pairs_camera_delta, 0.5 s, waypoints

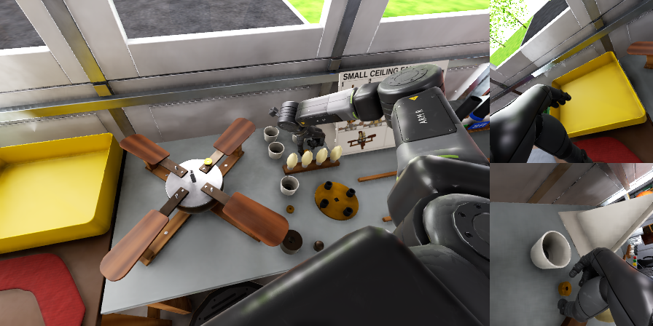R 241 -51 827, 14 75 65, 81 -47 36, 26, tips 15 18 124, 15 75 125, 7 43 74, -10 40 66, -21 39 60. L -523 68 350, 0 61 79, 47 70 -54, 96, tips 15 12 123, 21 -106 124, 4 -106 125, -13 -107 122, -28 -104 102. Base. Head -28 52. Camera 645, 0 -61 -79

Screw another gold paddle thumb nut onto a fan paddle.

R: position x=+0 y=+4 z=+4 rotation rx=+0.1 ry=+0.0 rz=+0.0 grip=-1 thumb thumb_x=+0 thumb_y=+3 thumb_z=+0 index index_x=+0 index_y=-2 index_z=+0 middle middle_x=+0 middle_y=+0 middle_z=-1 little little_x=+0 little_y=+0 little_z=+0 | L: position x=+0 y=+0 z=+0 | base forward=+0 left=+0 turn_left=+0.0 | head pan=+0.1 tilt=-0.1
